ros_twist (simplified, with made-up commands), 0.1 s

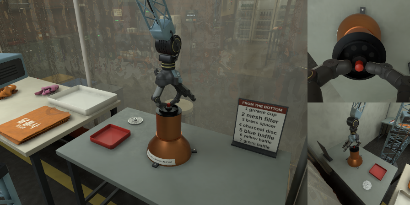R 487 -537 261, 0 1 -100, 69 -72 0, 24, tips 0 -25 158, 30 125 157, 0 23 160, -30 125 157. Camera -402 -689 693, 88 22 -42, 22 -97 -3

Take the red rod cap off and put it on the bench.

twist: {linear: {x: 0.000, y: 0.000, z: 0.000}, angular: {x: 0.00, y: 0.00, z: 0.00}}
gripper: {position: 0.024}
thumb: {thumb_x: 0.000, thumb_y: 0.000, thumb_z: 0.000}
index: {index_x: 0.000, index_y: 0.000, index_z: 0.000}
middle: {middle_x: 0.000, middle_y: 0.000, middle_z: 0.000}
ring: {ring_x: 0.000, ring_y: 0.000, ring_z: 0.000}
